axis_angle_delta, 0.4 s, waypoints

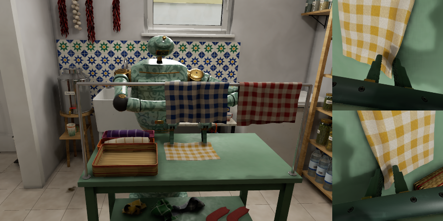R 402 67 28, 42 -1 -91, 91 0 42, 22. L 396 255 30, 41 1 -91, -91 -1 -41, 25. Base. Camera 1602 -26 596, -95 5 -30, 4 100 2

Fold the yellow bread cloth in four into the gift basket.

right position: -1.8 0.1 0.6; rotation: -0.02 1.00 0.00 3.2; gripper: 2.6
left position: -1.8 -0.1 0.6; rotation: 0.12 0.98 -0.16 2.8; gripper: 2.8
base: 0.0 0.0 0.0
